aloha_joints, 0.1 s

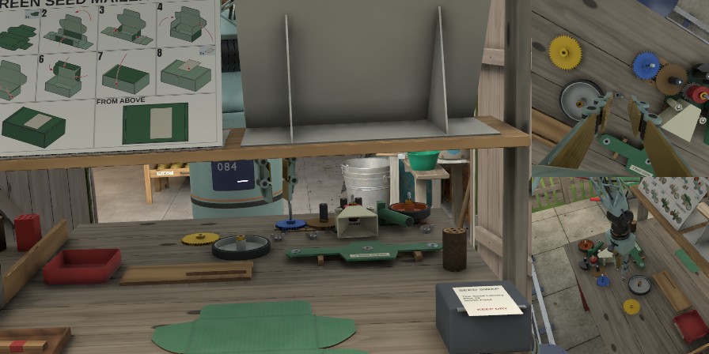R joints -13 39 121 -2 19 -6, 668 138 967, 1 -1 -100, -35 94 -1, 34. Torso joints 231. Camera 2398 170 1363, -98 -3 -21, -2 100 -5
[-0.219, 0.689, 2.107, -0.029, 0.337, -0.112, 0.19, 0.231]

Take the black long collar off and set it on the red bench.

[-0.284, 0.676, 2.155, -0.003, 0.311, 0.041, 0.19, 0.231]
